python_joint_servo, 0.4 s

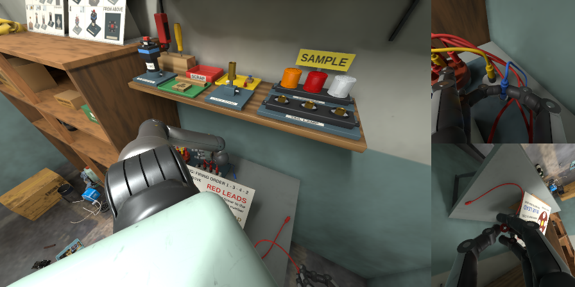R joints 12 36 -32 124 -70 -19 -39, 361 -1 198, 5 74 -67, -99 14 8, 9, tips 0 -12 145, 23 -2 145, 0 15 147, -23 -3 144. L joints 3 70 -34 92 -55 -78 -100, 371 691 121, 6 84 -54, 99 -10 -4, 5, tips 0 14 130, 23 -88 141, 0 -9 132, -23 -78 145. Torso joints 939. Base. Head 61 43. Camera 93 73 811, 35 64 -68, 88 -48 0
right.servo_j([0.216, 0.629, -0.555, 2.165, -1.229, -0.338, -0.686])
right.gripper.move(0.009)
right.move_thumb(0.000, -0.012, 0.145)
right.move_index(0.023, -0.002, 0.145)
right.move_middle(0.000, 0.015, 0.147)
right.move_ring(-0.023, -0.003, 0.144)
left.servo_j([0.061, 1.221, -0.588, 1.601, -0.953, -1.360, -1.738])
left.gripper.move(0.005)
left.move_thumb(0.000, 0.014, 0.130)
left.move_index(0.023, -0.088, 0.141)
left.move_middle(0.000, -0.009, 0.132)
left.move_ring(-0.023, -0.078, 0.145)
torso.move(0.939)
base.move(0.000, 0.000, 0.000)
head.move(1.067, 0.752)

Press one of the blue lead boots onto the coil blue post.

right.servo_j([0.217, 0.628, -0.556, 2.166, -1.230, -0.338, -0.684])
right.gripper.move(0.000)
right.move_thumb(0.000, -0.003, 0.141)
right.move_index(0.023, -0.003, 0.144)
right.move_middle(0.000, 0.001, 0.142)
left.servo_j([0.072, 1.224, -0.624, 1.596, -0.912, -1.357, -1.754])
left.gripper.move(0.000)
left.move_thumb(0.000, -0.005, 0.117)
left.move_index(0.023, -0.089, 0.141)
left.move_middle(0.000, 0.019, 0.110)
left.move_ring(-0.023, -0.077, 0.145)
head.move(1.065, 0.751)
